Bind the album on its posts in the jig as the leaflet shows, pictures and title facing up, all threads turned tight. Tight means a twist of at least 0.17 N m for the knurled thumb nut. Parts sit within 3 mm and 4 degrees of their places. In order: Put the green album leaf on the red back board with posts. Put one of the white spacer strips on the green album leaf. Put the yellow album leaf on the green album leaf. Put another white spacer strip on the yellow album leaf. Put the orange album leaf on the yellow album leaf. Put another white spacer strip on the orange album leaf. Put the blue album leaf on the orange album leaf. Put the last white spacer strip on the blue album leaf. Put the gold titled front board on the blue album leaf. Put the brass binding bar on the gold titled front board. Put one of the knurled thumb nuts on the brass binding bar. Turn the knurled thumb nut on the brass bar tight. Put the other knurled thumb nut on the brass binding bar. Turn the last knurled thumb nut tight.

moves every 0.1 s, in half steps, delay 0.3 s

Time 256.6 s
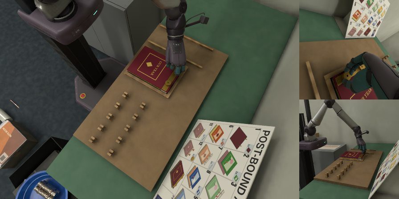C570 R527659342501600500496500400016t515530624i524560625m506560625r490542556l478542551e463544367

R497498501502608501500
hold
hold
R498498499500506500500
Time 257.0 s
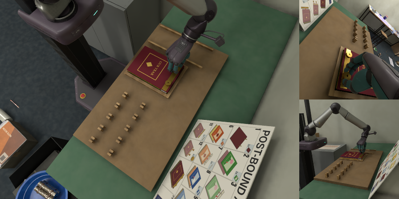C570 R527659342501600499420500439016t515530624i524560625m506560625r490542556l478542551e473558365

hold
hold
hold
Rt501511497i499495498m500497498
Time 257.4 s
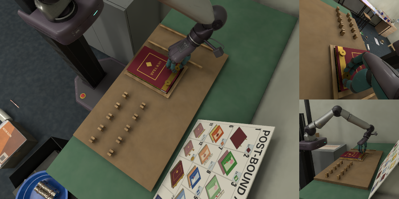C570 R526659342500600500407500462016t515530624i524560625m506560625r490542556l478542551e475563363

R499498497501494498500t499500500i500499500m500499500
R499498497501492498500t500498500i500502500m500502500
R501498498500482500500t500496500i500504500m500504500
R501500498498446499500t500496500i500508500m500507500r500499502l500499501e492472519
R501500498498404499500i499506500r500497503l500500503
R500498500498370499500t500500499r500499506l500499504
